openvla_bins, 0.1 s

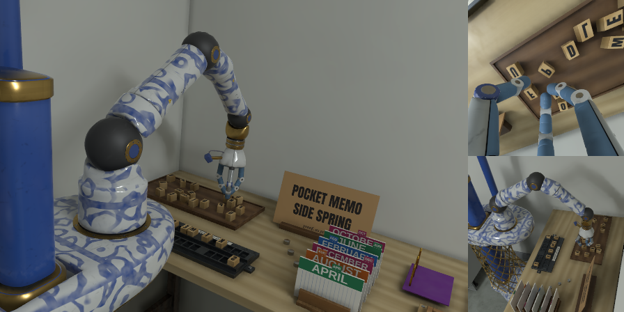R -20 113 1392, -15 95 28, 1 -28 96, 21, tips 0 -36 147, 9 5 147, -9 5 147. Base. Camera 611, 10 -95 -30

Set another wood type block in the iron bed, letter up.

130 124 146 127 147 130 38 128 128 128 128 128 128 128 128 128 128 128 128
